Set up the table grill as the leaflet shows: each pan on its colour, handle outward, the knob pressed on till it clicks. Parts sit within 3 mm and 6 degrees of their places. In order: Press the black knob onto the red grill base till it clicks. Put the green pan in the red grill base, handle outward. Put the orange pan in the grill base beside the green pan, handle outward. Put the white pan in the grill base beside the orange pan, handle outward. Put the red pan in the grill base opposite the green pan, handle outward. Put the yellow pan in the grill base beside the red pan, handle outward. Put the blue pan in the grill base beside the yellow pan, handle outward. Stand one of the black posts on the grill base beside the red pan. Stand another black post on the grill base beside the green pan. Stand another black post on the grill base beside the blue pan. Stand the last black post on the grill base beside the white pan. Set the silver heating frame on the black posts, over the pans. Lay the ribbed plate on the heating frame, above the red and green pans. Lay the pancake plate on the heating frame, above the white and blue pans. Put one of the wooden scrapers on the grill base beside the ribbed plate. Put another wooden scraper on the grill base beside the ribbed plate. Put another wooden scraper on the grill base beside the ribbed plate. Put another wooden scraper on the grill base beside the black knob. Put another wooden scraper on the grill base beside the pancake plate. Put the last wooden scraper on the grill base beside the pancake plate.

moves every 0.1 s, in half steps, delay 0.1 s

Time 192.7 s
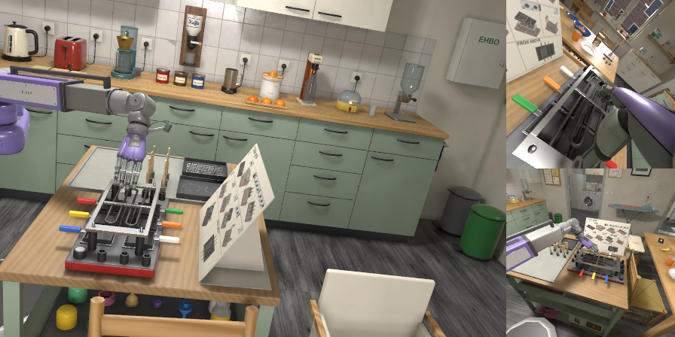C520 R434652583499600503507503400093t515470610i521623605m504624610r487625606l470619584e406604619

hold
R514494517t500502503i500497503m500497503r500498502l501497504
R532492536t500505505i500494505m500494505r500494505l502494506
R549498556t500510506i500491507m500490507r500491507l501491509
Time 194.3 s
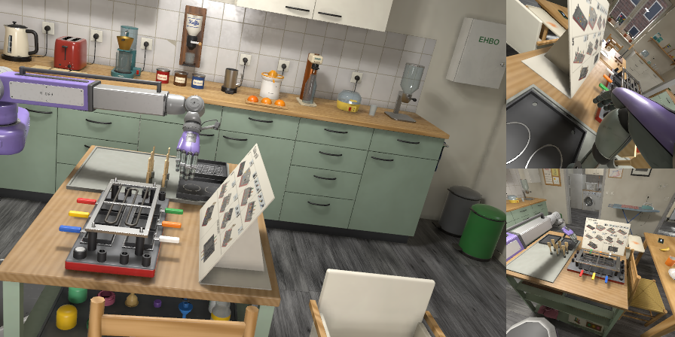C520 R471661642499600502507502400093t515483618i521610615m504612619r488613615l471609593e439611667

R530516604i500501500
R524516604500498500500
R521514603
R518514606
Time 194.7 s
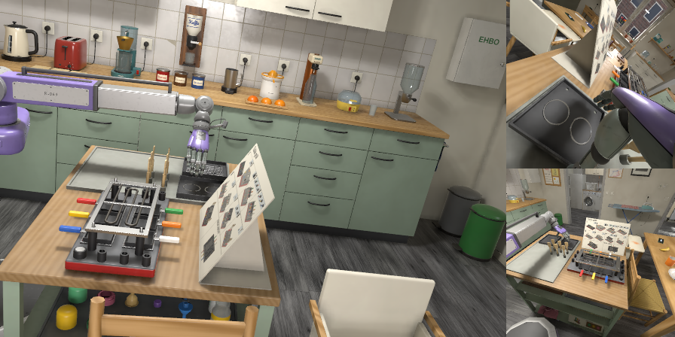C520 R477664665499600502508502400093t515483618i521612614m504613619r488613615l471609593e446614686

R516516606
R511518607
R507518605
R504520602
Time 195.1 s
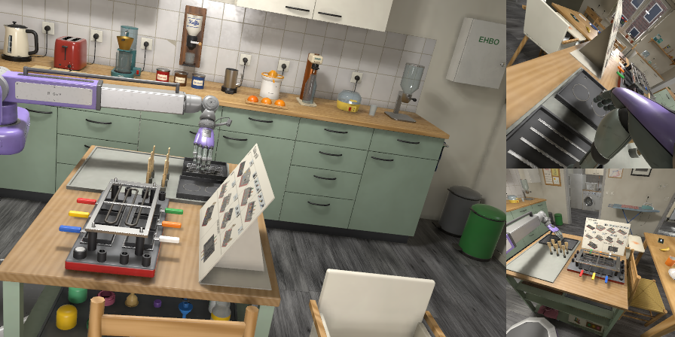C520 R480668688499600502508502400093t515483618i521611614m504613619r488613615l471609593e450618706

R502520591
R501524562
R499526533
R498518513
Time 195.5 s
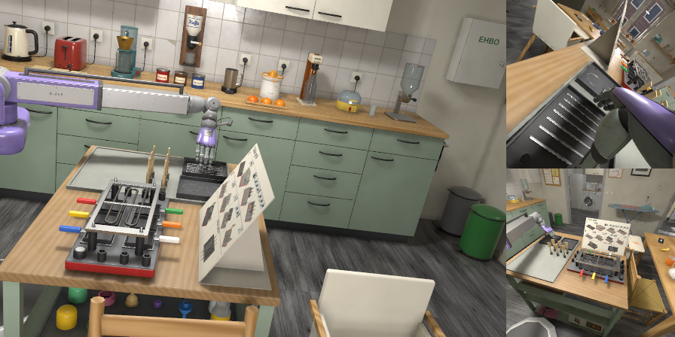C520 R481674705499600502508502400093t515483618i521611614m504613619r488613615l471609593e451622723

hold
hold
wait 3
R499496496
hold
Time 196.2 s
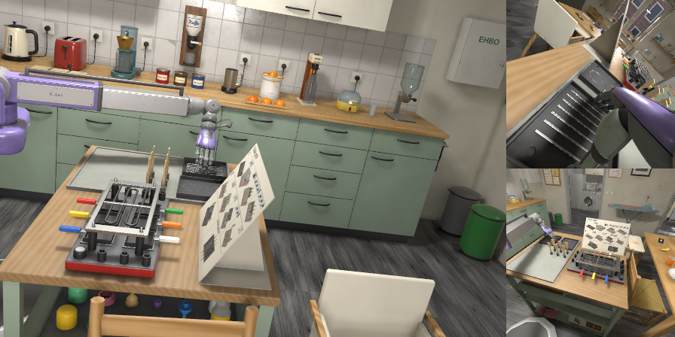C520 R481675706499600502508502400093t515483618i521611614m504613619r488613615l471609593e451624724

hold
hold
R499510498499500498500t500498499i500501499m500501499r500501499l500501499
R499520498496500498500
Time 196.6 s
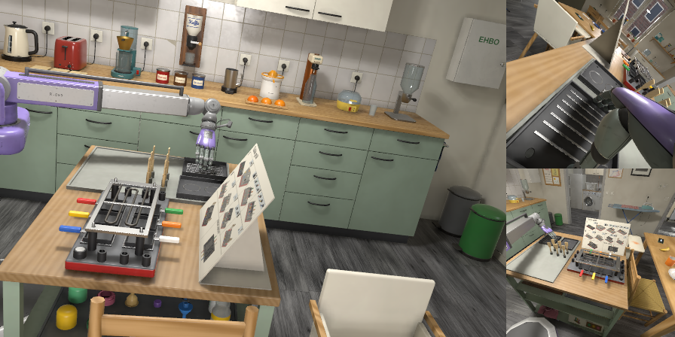C520 R481675705499600502508502400093t515483618i521611614m504613619r488613615l471609593e451624724

R499520498t499497498i500503498m500503497r500503498l500503498
R496516498t500499499i500501499m500502499r500502499l500501499
R496512498t499495498i500504497m500504497r500505497l500504497
R499508498t500498499i500502499m500502499r500502499l500501499
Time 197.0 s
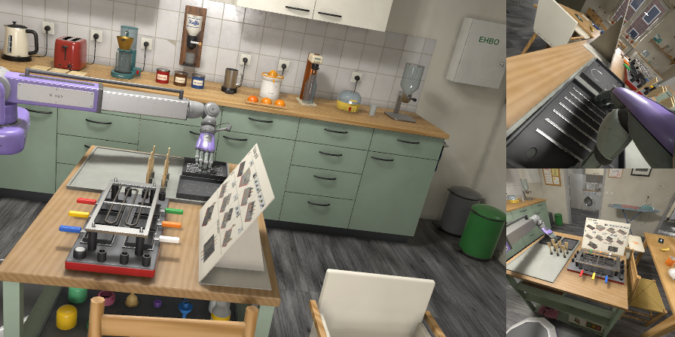C520 R481680705500600500508500400093t515480617i521614613m504615617r487615614l471611591e451628725

R500506500t500494498i500505497m500505496r500505496l500504496
R499506498t501498499i500502499m500502499r500501499l500501499
R499506498t500495498i500504497m500505497r500504496l499504496
Rt500494492i500505495m500507495r500504497l499505495
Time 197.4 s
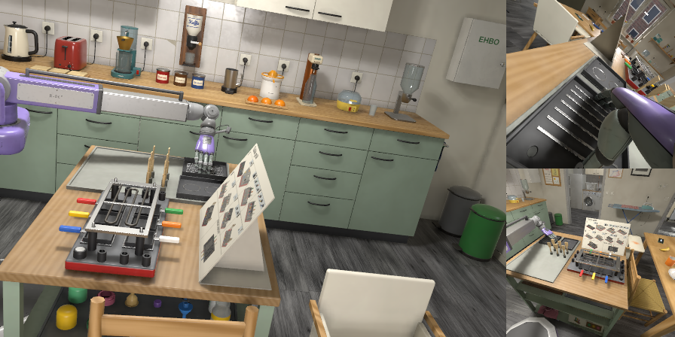C520 R480681706500600500508500400093t515476615i521618610m504619614r487619611l471614588e451630725

Rt500495492i500505496m500508494r500505496
Rt501496492i500505496m500509493r500508494
R499502498t502494493i500506497m500510494r500509493
Rt504492493i500505496m500509494r500509493
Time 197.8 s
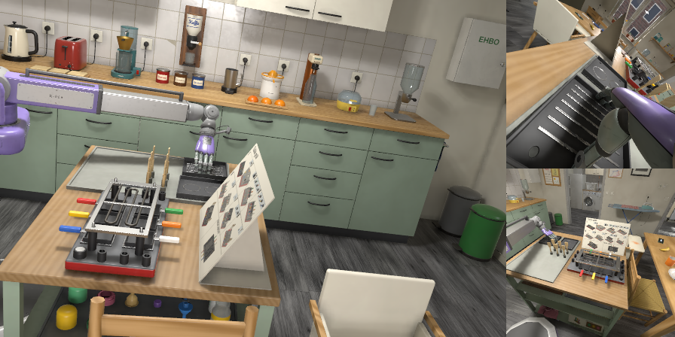C520 R481682706500600501508501400093t513479614i521620608m504620611r488620609l470619584e451630725

Rt504489492i500505497m500510495r500509494
Rt504487491i500505497m500510495
Rt505485489i499505496
Rt505483488i499506496m499511495r500509494
Rt506481487r499510493
R499496496t506480485m499512494
R499492496t506478484i499507496r499511493
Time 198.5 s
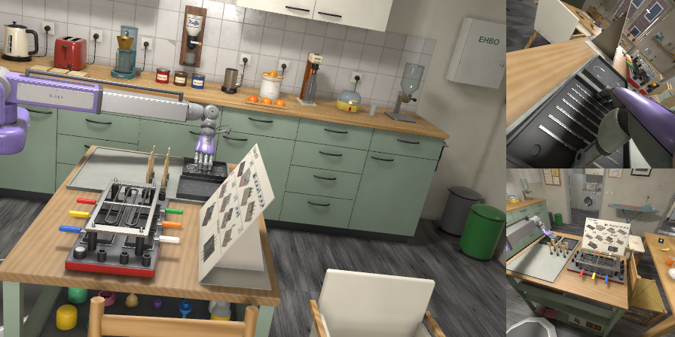C520 R481682706500600502508502400093t513480615i521621607m504621610r488622607l470619584e451630724

R499484496t506477482m499513494r499512492
R499474498t506475480i499507495r499512492
R499466498t505472477m499513493r499512492
R499466498t505470475r499512491
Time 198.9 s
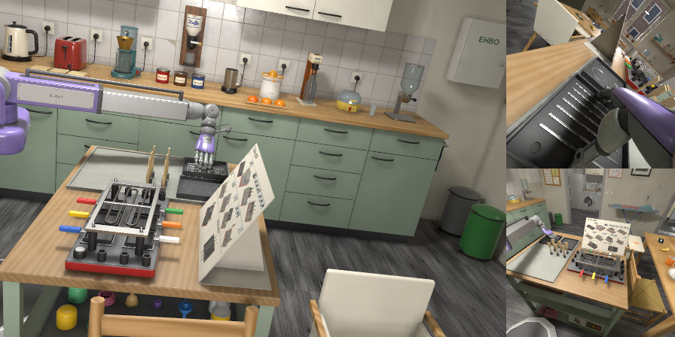C520 R481680705500600501508501400093t515481616i521623606m504623610r488623607l470619584e451628724

R499478498t505469474m498513493r499513491
Rt506468473m498514493r498513490
R499494498t506468471i499507495r498514489
Rm498515492
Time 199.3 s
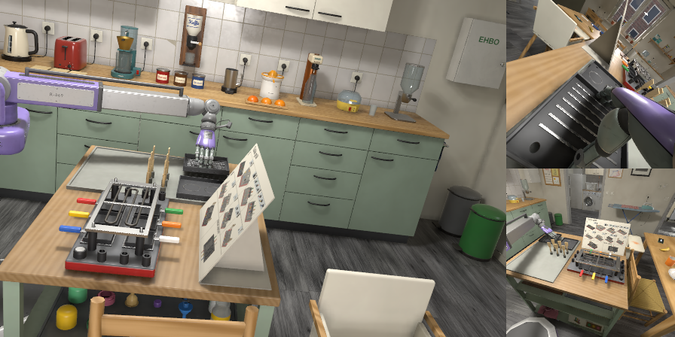C520 R481676705500600500508500400093t515481616i521622606m504622611r488622609l470619584e451625725

Rt506468470i500508495m498516491r498515488
R499494498r498516487
R497476497t507467469m498517490
R495452494r498516486
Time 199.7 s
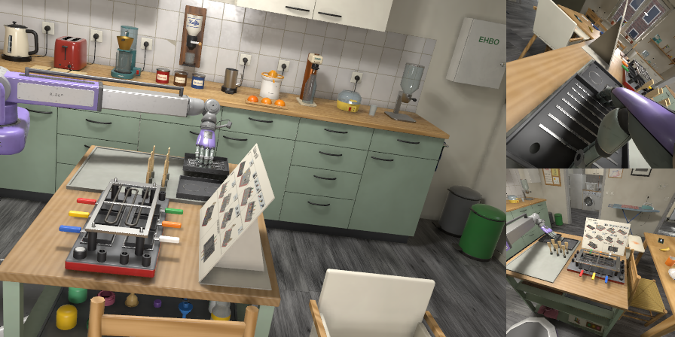C520 R481676705500600500508500400093t514481616i521622606m504622611r488622608l470619584e451625725

R493426482t508466468i500508494r498517486
R486410469t508466467m498517489r498517486
R479408449i501509494m498518489r498517486
R472418432t508466466r498518485
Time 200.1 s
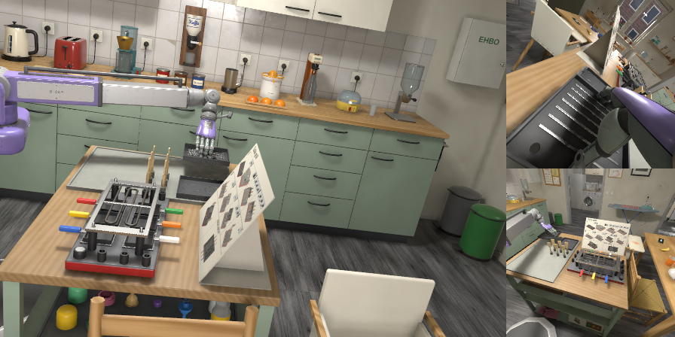C520 R479662702500600500508500400093t515481617i521622606m504622611r488623608l470619584e449613722

R467434417501500502500t508465465i501509494m498519488
R464446407t509465465i501509493r498518485
R460460400t511465465r498518484
R459470398t512465465m497519487r498519484
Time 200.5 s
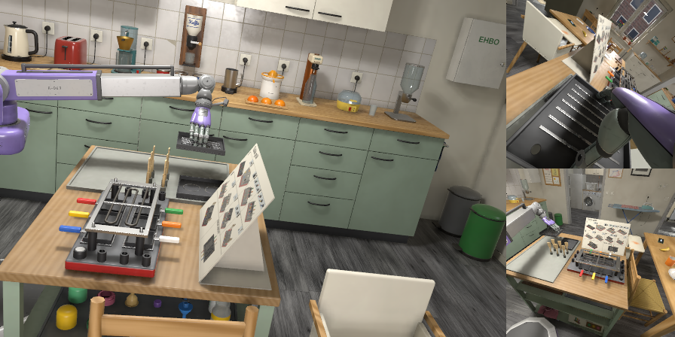C520 R473648685500600501508501400093t513481616i521622607m504623611r488623607l470619584e443600707

R459480398501502502500r497519484
R457486397i501509493m497519487
R458488394
R457488397r497518483
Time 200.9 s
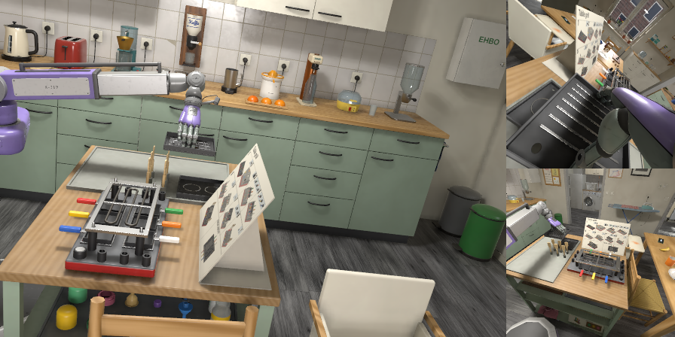C520 R464644663499600503508503400093t513482617i521623605m505624610r488624607l470619584e434597687

R457490397i501508494
R457490397m496519487r497519483
R456488395
R457488397500500503500i501508495
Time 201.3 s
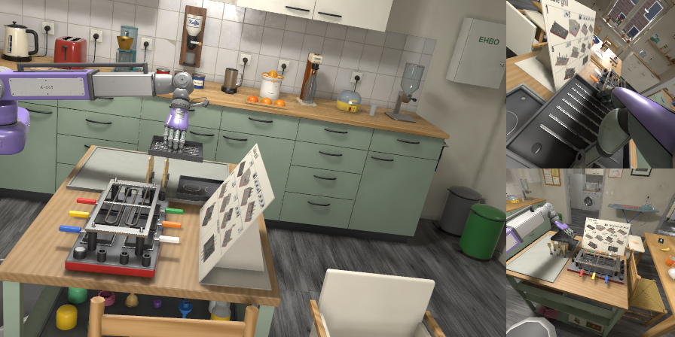C520 R456643641499600503508503400093t513482617i521624605m505624610r488624606l470619584e425596668

R457490397r496519483
R459490398
R457492397500502500500i501507495
R457496397
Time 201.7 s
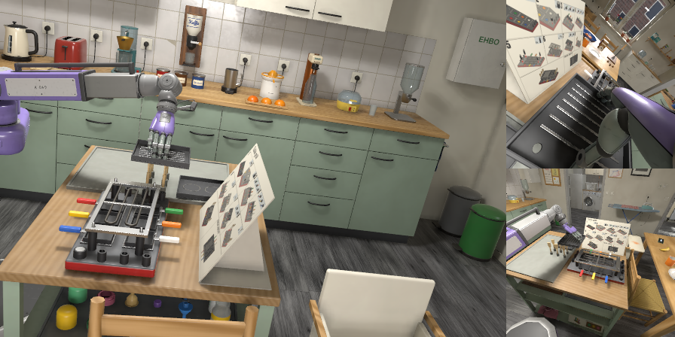C520 R447641619498600503508503400093t512483617i521624605m504625610r488625606l470619584e418595649

R457500397
R457504397t512463464
R461518404
R465532414498502501500i502506495
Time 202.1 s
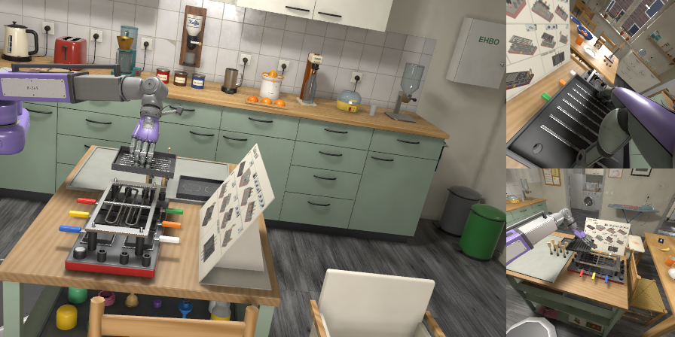C520 R438642596498600504508504400093t512483617i521624605m504625610r488625606l470619584e410595630

R476540442
R488536474
R495524494i502506496
hold
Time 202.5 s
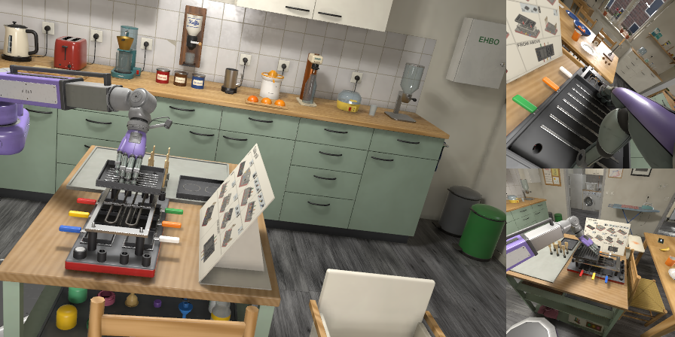C520 R433650583498600504507504400093t512483617i521624605m504625610r488625606l470619584e406602619

R500498503500500500500
R498496501
Ri502505497r496519482
hold
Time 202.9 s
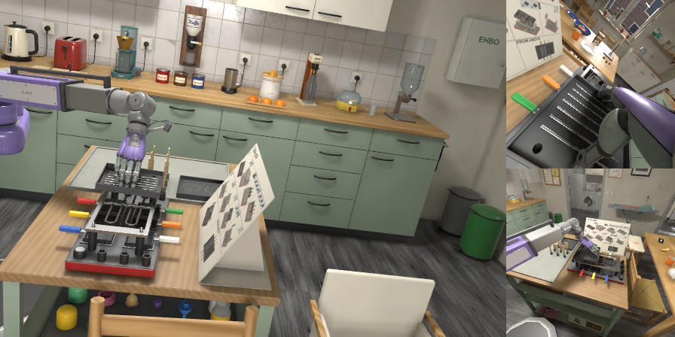C520 R433652583498600504507504400093t511483617i521624605m504625610r488625606l470619584e406604619

hold
R500498503500500497500
R500502503502502496500
R500506503503502495500t512463464
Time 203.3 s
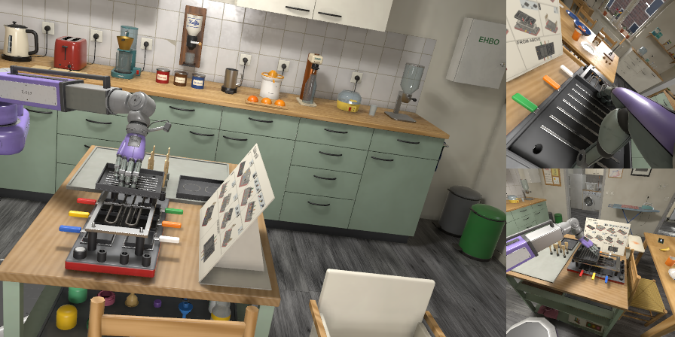C520 R433652583499600504507504400093t511483617i521624605m504625610r488625606l470619584e406604619

R500506503502502496500i502504497
R500506503
R498508501
R499508498
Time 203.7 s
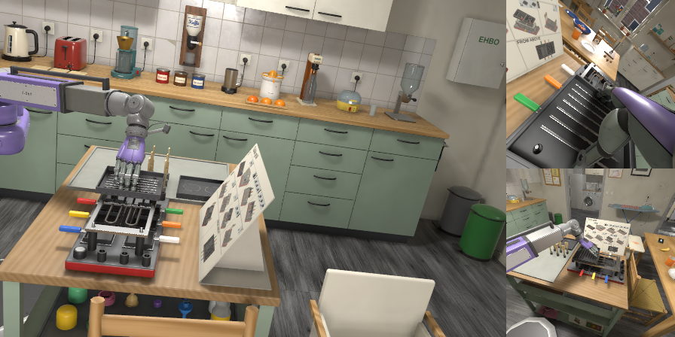C520 R434654584501600505506505400093t511483617i522624605m504625610r488625606l470619584e405605619

R499506498
R499506498t511463465i501504498
R497506500
R498506501
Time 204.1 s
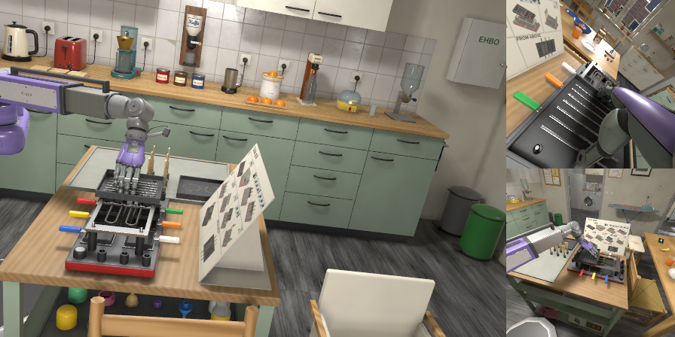C520 R434657583501600505506505400093t511483617i522624605m504625610r487625606l470619584e405608618

R498508501
R498508501i501503497
R498506501
R498502501
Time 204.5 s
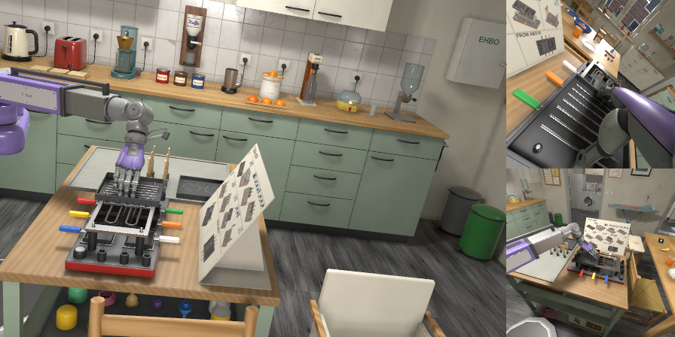C520 R434659583501600505506505400093t512483617i522624605m504625610r487625606l470619584e405610619

Ri500503498
hold
R498502501
Rt507473482i500501500m499509495r498510493l501498502
R497498497t504487495i499496504m500498503r500499502l501495505
R499494493t503493498i499494505m500495505r500495504l501494506
R500492494502500499500t502495497i499494504m500494505r500495504l501497503
R500490497t501498498i500494504m500495504r500495503l501498502
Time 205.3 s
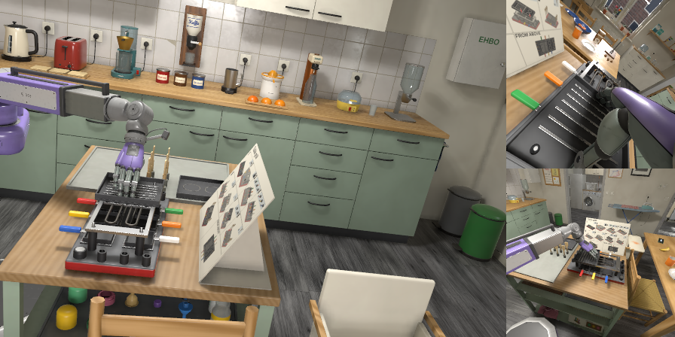C520 R434659582501600505506504400093t514480618i521621608m504621613r488621609l471615588e405609618

R500490500l500498502
R498486501t500500499i500496503m500496502r500496503l500497503
R498472501t500502500i500496503m500496502r500496503l500496503
R505456506t500504502l500497503
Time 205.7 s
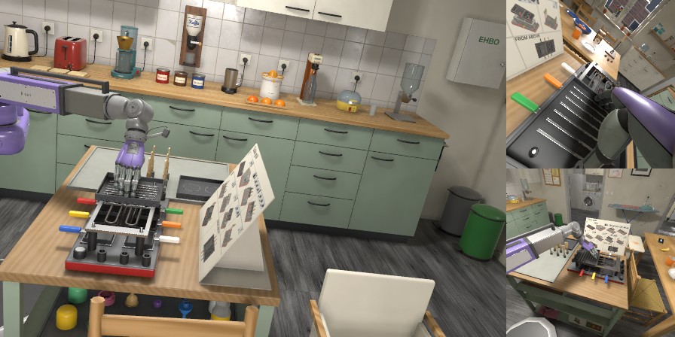C520 R434657582501600505506505400093t515478616i521614612m504616617r488616613l471612591e405608617

R531454526t500506502i500497501
R555462550t501517505i500492502m500495501
R571480566498500501500t501500500i500499500m500500501
R577498576t500501500i500499501m500499500
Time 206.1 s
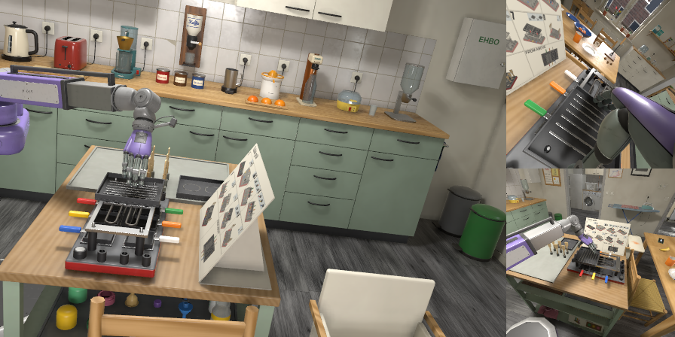C520 R440648588501600505506505400093t515486619i521609615m504612618r488613615l471609593e411600622

R574512582t500506502i500496502m500498501
R571516584500498500500t499496499i500503499m500501500
R567520585i500503499
R564522588i500505498
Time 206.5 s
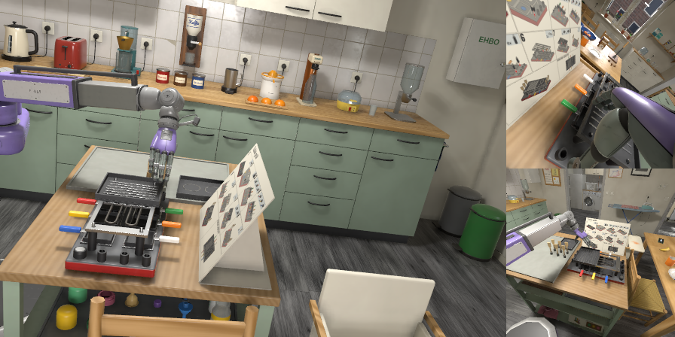C520 R456650604500600504506504400093t515490620i521606616m504610619r488613615l471609594e426602636

R559524589500500500500
R556524592
R552526593500498500500
R549530593
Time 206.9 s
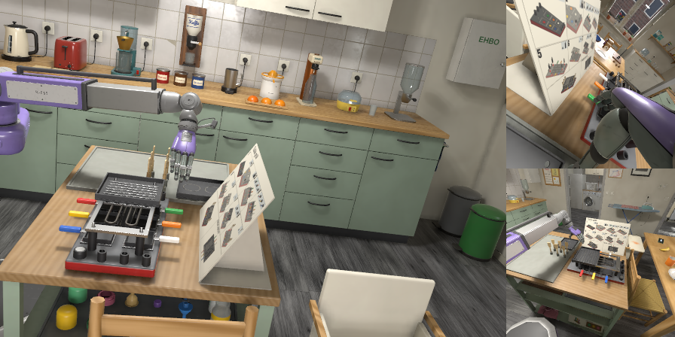C520 R469655624500600504506504400093t515483618i521611615m504613619r488613615l471609594e439606653

R545536594500498500500
R541540592
R534550584500500500500
R526556573
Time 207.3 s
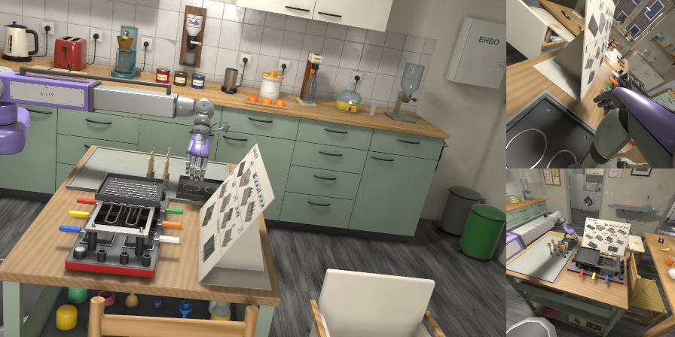C520 R479663644499600503507503400093t515483618i521611614m504613619r488613615l471609594e448613670

R514552543
R505540517
R498522504
R498506501
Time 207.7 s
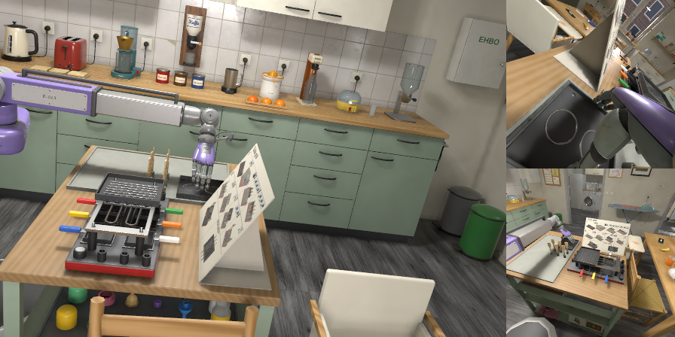C520 R483674654499600503507503400093t515483618i521611614m504613619r488613615l471609594e453623679

hold
hold
R497508497496500498500t499499499i500501499m500501499r500501499l500501499
R499518496493500498500
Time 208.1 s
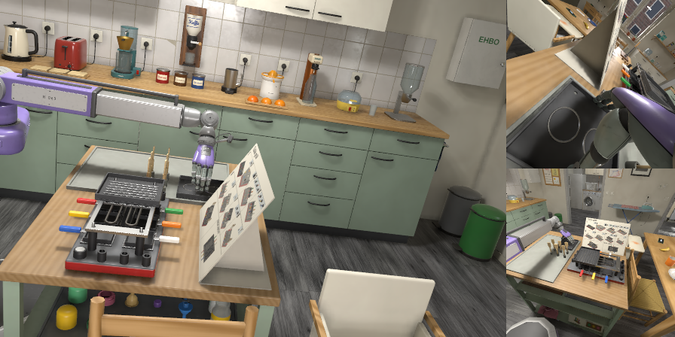C520 R483675655500600503507503400093t515483618i521611614m504613619r488613615l471609594e453624679

R499520498t500497498i500503498m500503497r500503498l500503497
R499516498t501498499i500502499m500502499r500502499l500502499
R497512500t500495498i500504497m500505497r500504497l500504496
R499508498t501498499i500502499m500502499r500502499l500502498
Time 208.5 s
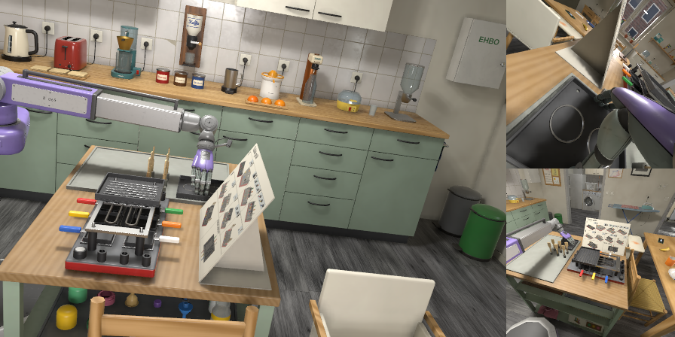C520 R483680654500600500507500400093t515480617i521614613m504615617r488616613l471611592e452628680

R499506498t500494498i500505496m500505496r500505497l500504496
R499506498t500497499i500502499m500501499r500502499l500501499
R497506500t500495498i500504497m500504497r500504496l499503497
R497504500t500494493i500505496m500506495r500506495l499504495
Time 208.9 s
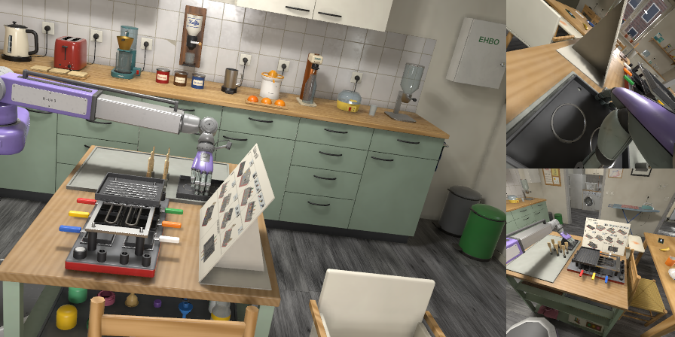C520 R483681654500600500507500400093t515476615i521618610m504619614r488619611l471614588e452630680

Rt500494492m500507495r500507494
Rt500495492i500505497m500508495r500508494
Rt501493492i500505496m500509495r499509494l500500501
Rt502491492i500505496r499509494
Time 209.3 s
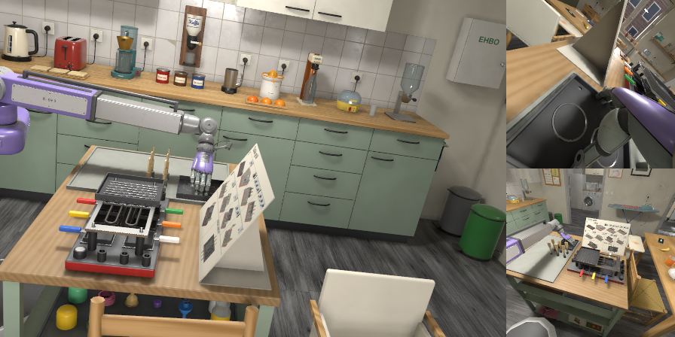C520 R483682654500600501507501400093t513479614i521620608m504621611r488621608l470618583e452630680

Rt503488491m500508495
Rt503486490i500505497m500509495r499509494l500501499
Rt504484488
Rt504483487i500506497m500510495r499510493
Rt504481486m500511495r499511493
R499496498t505479484
R499492498t505478483i499507496m499512495r498512492
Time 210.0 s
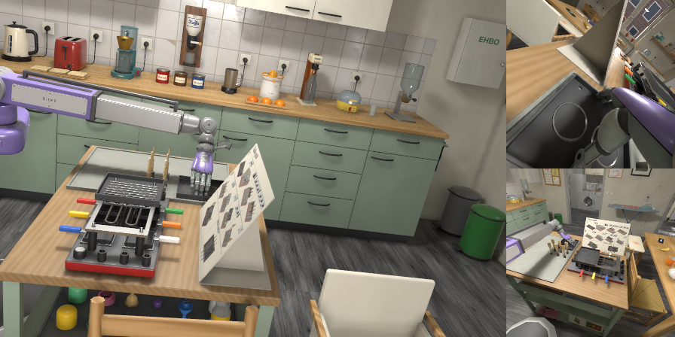C520 R483682654500600501507501400093t513480615i522621607m504622610r488622608l470619584e452630680

R499484498t505476481m499512494r498512491
R499474498t506474479i499507495m499512494r498512491
R497466500t506472477r498512491
R497466500t506470475m499512493r498512490
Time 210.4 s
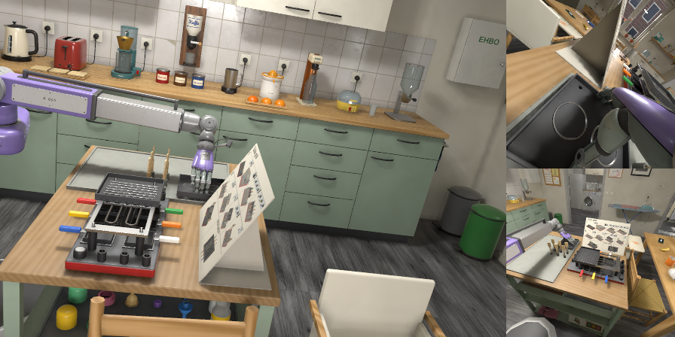C520 R483679654500600500507500400093t514481616i521622607m504623610r488623608l470619584e452628680

R497476500t506469473r498513490
Rt506469473m499513493
Rt506469472i500507494r498514489
Rt507469472i500508494m499515492r498515489
R499492498t507468471r498515488
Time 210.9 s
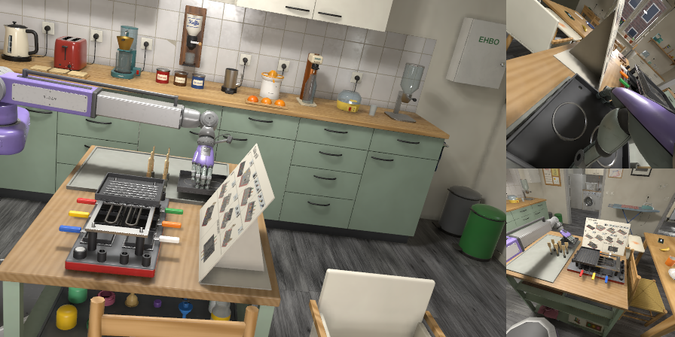C520 R483676654500600500507500400093t514480616i521622606m504622611r488622608l470619584e452625680

R499470498r498516488
R496444495t508468470m499516491r498516487
R492418485i499509494r497517487
R488402474t508467469m499517491
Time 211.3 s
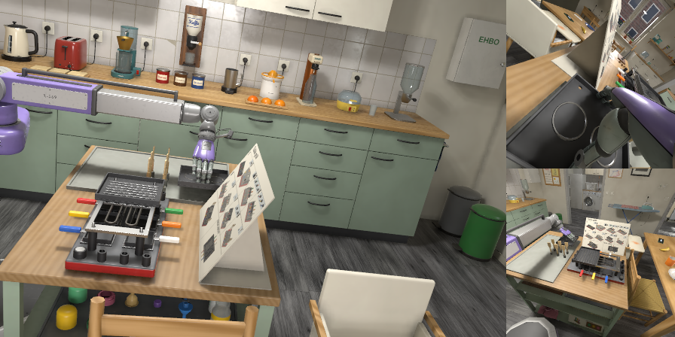C520 R483668653500600500507500400093t515480616i521622606m504622611r488622608l470619584e452620680

R480398456t508467468m498517490r497517486
R473408439r497517485
R467424420t509466467m498517490r497518485
R461444409t509466466m498518489r497518485
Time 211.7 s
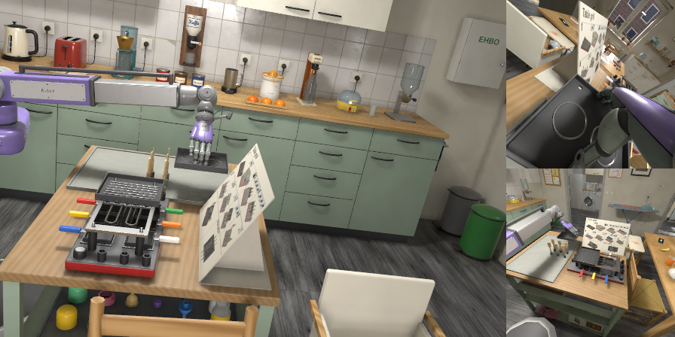C520 R479648643500600500507500400093t514481617i521622606m504623611r488623607l470619584e448603672

R457462399t509465466r497518485
R457476397500500500500t510465465i500509494r497518484
R456488395i500509493m499518488r497519484
R453496395500500500500
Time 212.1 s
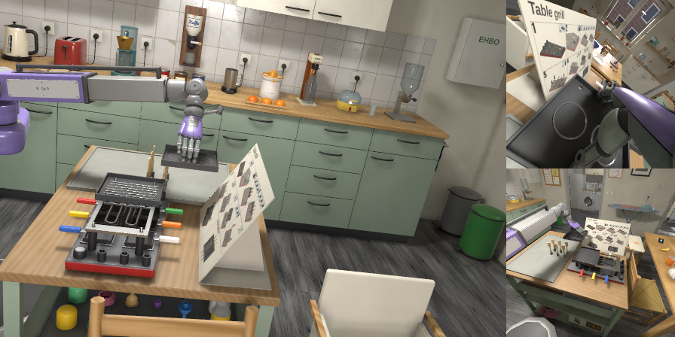C520 R470642621500600501507501400093t514481617i521623606m504623611r488623607l470619584e440596654

R455500393500500500500m499518488r497519483
R455502393m498518488
R455504393
R453504395500500500500
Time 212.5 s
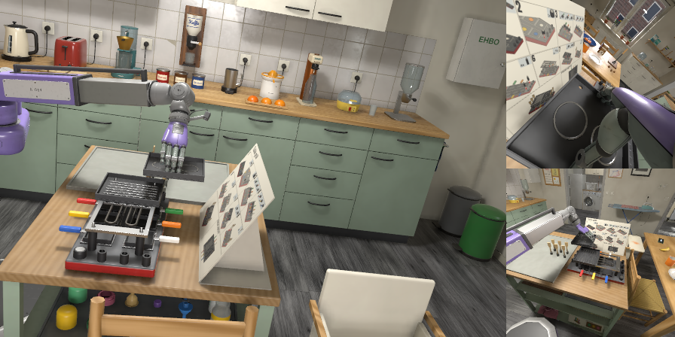C520 R461643598500600502508502400093t513482617i521623605m504624610r488624607l470619584e432596634

R455504396r497519483
R455502396m498518488
R455504396i500508495
R453504395
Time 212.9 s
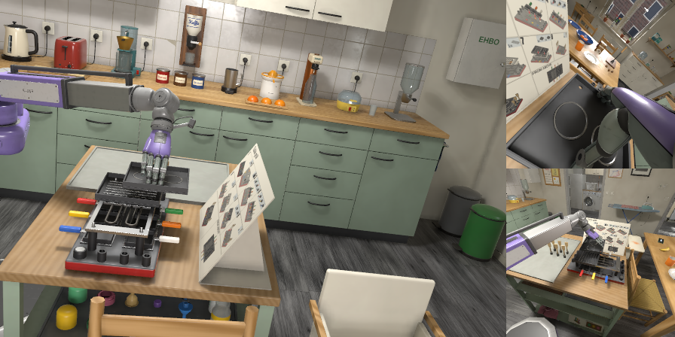C520 R452645576500600502508502400093t512483617i521624605m504624610r488625606l470619584e424598615

R455504393
R456506395500500500500
R457510399i500507494
R458512406t512463464r497519483
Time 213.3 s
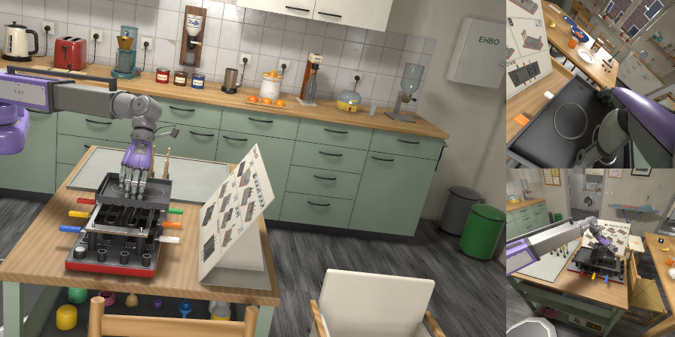C520 R443647553500600503508503400093t512483617i521624606m504625610r488625606l470619584e416599595

R469516434
R481518463i501507495
R492512488
Rr496519482
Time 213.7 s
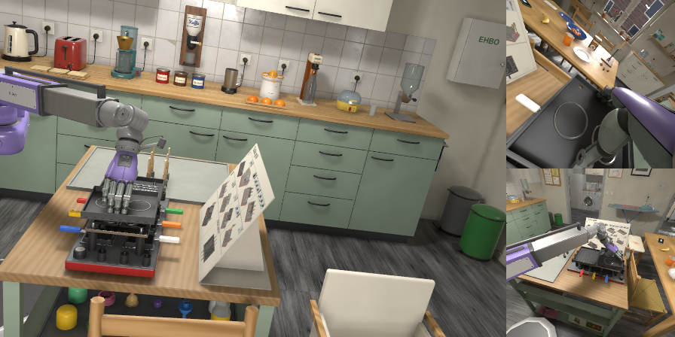C520 R437652540500600503508503400093t512483617i521624605m504625610r488625607l470619584e411603581

R498494501i501506496
hold
hold
Rt511463464r496519481
R500498506501502502500i501505496
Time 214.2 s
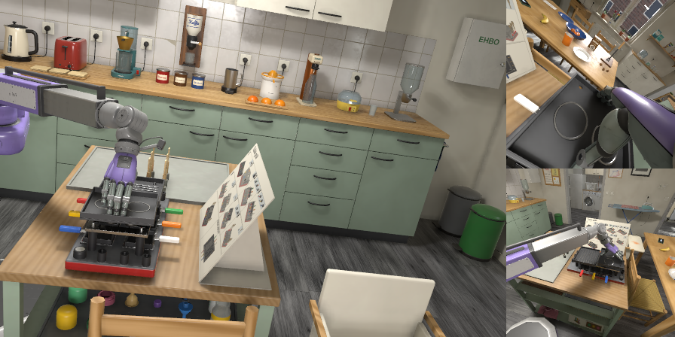C520 R437652540500600502508502400093t512483617i521624605m504625610r488625607l470619584e411604581

R499504508501506504500
R501506507
R498504504r496519482
R497504503i500505497
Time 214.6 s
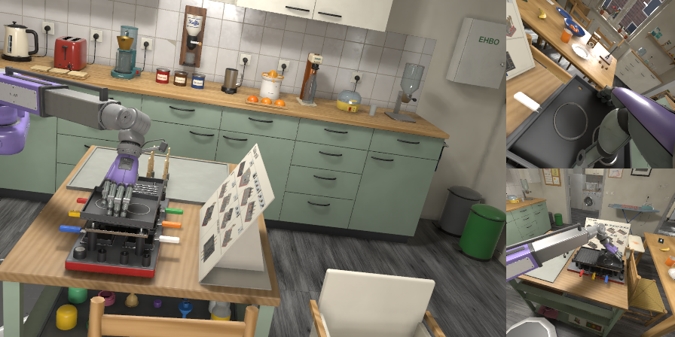C520 R437653541498600503505503400093t511483617i521624605m504625610r488625606l470619584e413605582

R498506504
R498506504500502500500t512463465
R498506504
R500506503500500500500
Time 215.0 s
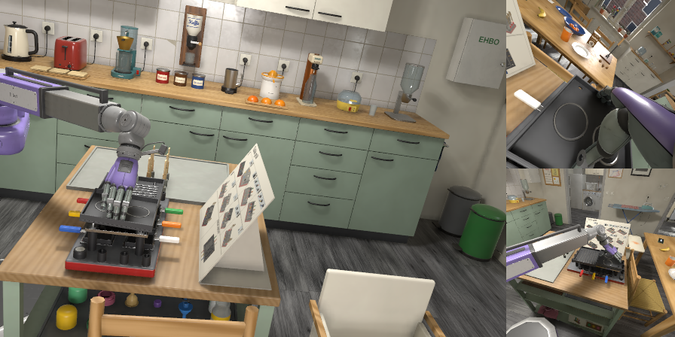C520 R437656541498600503504503400093t512483617i521624605m504624610r487625606l470619584e413607582

R498508501
R498506501
R498506501
R498506501i500504497
